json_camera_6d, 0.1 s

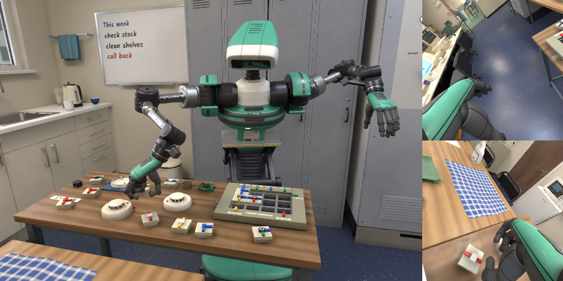R -210 185 854, 1 96 27, -94 10 -34, 17, tips 17 24 106, 17 70 108, 7 44 74, -10 40 66, -22 39 59. L 597 -40 989, 4 96 28, 1 -28 96, 96, tips 15 12 123, 21 -106 124, 4 -106 125, -13 -107 122, -28 -104 102. Base. Camera 1287, -3 -96 -28
{"right": {"position": [-0.210, 0.185, 0.854], "rotation": [0.353, 0.248, -0.902, -0.936, 0.100, -0.338], "gripper": 0.017, "thumb": [0.017, 0.024, 0.106], "index": [0.017, 0.070, 0.108], "middle": [0.007, 0.044, 0.074], "ring": [-0.010, 0.040, 0.066], "little": [-0.022, 0.039, 0.059]}, "left": {"position": [0.597, -0.040, 0.989], "rotation": [-0.999, 0.034, 0.019, 0.009, -0.277, 0.961], "gripper": 0.096, "thumb": [0.015, 0.012, 0.123], "index": [0.021, -0.106, 0.124], "middle": [0.004, -0.106, 0.125], "ring": [-0.013, -0.107, 0.122], "little": [-0.028, -0.104, 0.102]}, "base": [0.000, 0.000, 0.000]}

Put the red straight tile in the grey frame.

{"right": {"position": [-0.213, 0.185, 0.855], "rotation": [0.352, 0.244, -0.904, -0.936, 0.104, -0.337], "gripper": 0.017, "thumb": [0.017, 0.024, 0.106], "index": [0.017, 0.070, 0.107], "middle": [0.007, 0.044, 0.074], "ring": [-0.010, 0.040, 0.066], "little": [-0.021, 0.039, 0.059]}, "left": {"position": [0.593, -0.042, 0.990], "rotation": [-0.999, 0.039, 0.020, 0.009, -0.275, 0.961], "gripper": 0.096, "thumb": [0.015, 0.012, 0.123], "index": [0.021, -0.106, 0.124], "middle": [0.004, -0.106, 0.125], "ring": [-0.013, -0.107, 0.122], "little": [-0.028, -0.104, 0.102]}, "base": [0.004, 0.014, 0.000]}
